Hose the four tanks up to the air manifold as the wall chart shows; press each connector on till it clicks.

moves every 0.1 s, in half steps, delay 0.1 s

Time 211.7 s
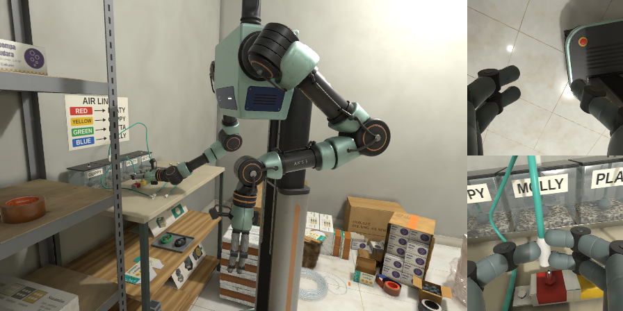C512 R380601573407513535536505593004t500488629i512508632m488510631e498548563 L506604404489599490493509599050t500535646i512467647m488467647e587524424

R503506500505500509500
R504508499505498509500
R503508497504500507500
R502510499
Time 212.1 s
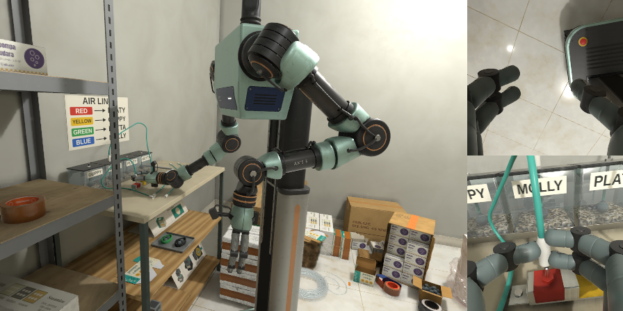C512 R380602573407507536536504593004t500488629i512508632m488510631e497549560 L506604404489599490493509599050t500535646i512467647m488467647e587524424

R500510500
R500512500
R500510500
R500512500t500517488i500483489m500486491
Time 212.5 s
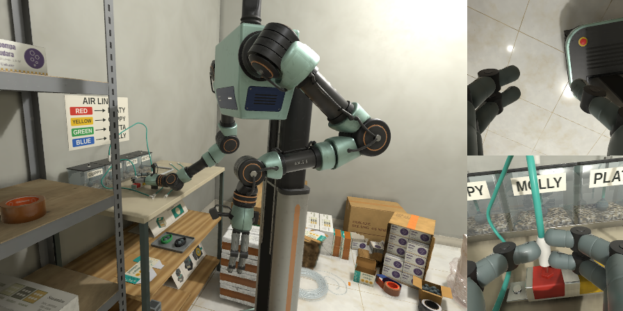C512 R380604573407505536536504593004t500488629i512508632m488510631e495550558 L506604403489599490494509599050t500535646i512467647m488467647e587524424

Rt500519487i500482488m500485490
Rt500521485i500480487m500483489
hold
hold
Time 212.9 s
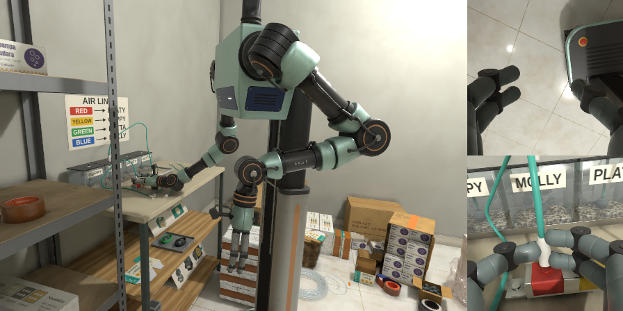C512 R380605573407505536536504593004t500488629i512508632m488510631e495550558 L506604404489599490494509599050t500535646i512467647m488467647e587524424

R499508498
R499514498
R499520498
R500524500
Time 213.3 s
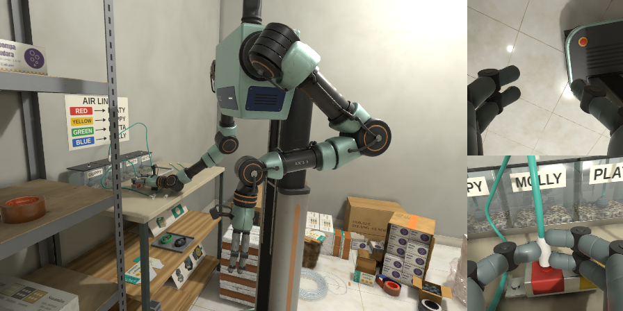C512 R380606573407505536536504593004t500488629i512508632m488510631e494551557 L506604403489599490493509599050t500535646i512467647m488467647e587524424

R500528500
R499526498
R499526498
hold
